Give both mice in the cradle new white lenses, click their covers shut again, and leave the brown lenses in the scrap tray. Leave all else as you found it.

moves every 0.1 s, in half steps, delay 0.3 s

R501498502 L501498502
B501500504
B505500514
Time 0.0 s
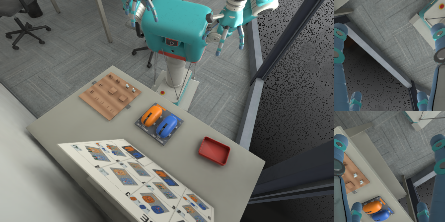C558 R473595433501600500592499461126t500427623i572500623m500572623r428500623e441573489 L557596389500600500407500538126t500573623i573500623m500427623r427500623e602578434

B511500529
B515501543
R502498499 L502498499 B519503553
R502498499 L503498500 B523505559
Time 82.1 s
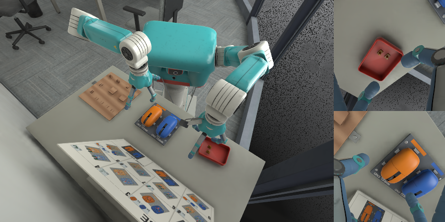C558 R479627349500600500579500439073t500457623i596500609m500543623r410500614e426586396 L537628305500600500420500560043t500528611i596500608m500472611r406500611e578592362

R501498502
hold
hold
hold
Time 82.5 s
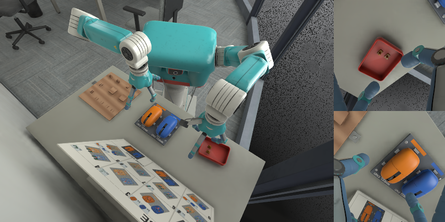C558 R479627349500600500579500439073t500457623i596500609m500543623r410500614e426586396 L537628305500600500420500560043t500528611i596500608m500472611r406500611e578592362

hold
hold
hold
hold
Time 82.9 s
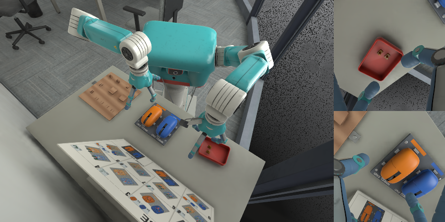C558 R479627349500600500579500439073t500457623i596500609m500543623r410500614e426586396 L537628305500600500420500560043t500528611i596500608m500472611r406500611e578592362

done
